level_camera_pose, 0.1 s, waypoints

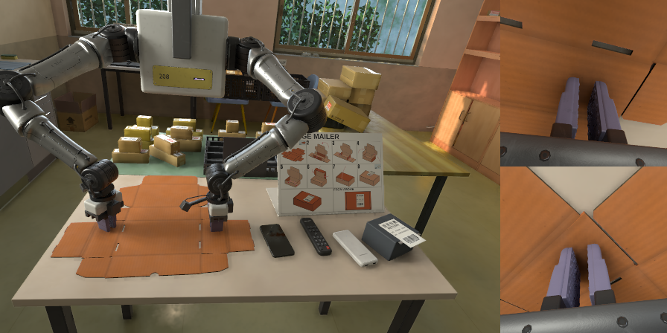R -383 621 748, 0 100 -1, 42 1 91, 13. L -52 621 782, 0 100 0, -21 0 98, 13. Base. Camera 1436, 4 45 89, 100 -9 0
R404655437500600499542501591013 L487655446500600500479500598013 B500500500

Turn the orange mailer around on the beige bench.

R404658443500600500549500587014 L488658443500600500490500599014
